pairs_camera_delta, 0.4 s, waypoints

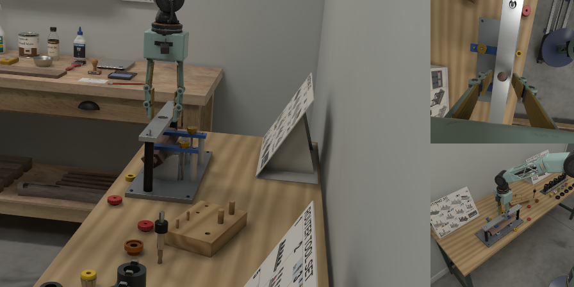R -155 -95 1945, -7 95 29, -99 -10 10, 62. Camera 1558, 6 -95 -30

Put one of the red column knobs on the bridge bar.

position x=+2 y=-25 z=-45 rotation rx=+0.4 ry=-8.2 rz=-2.6 grip=-4
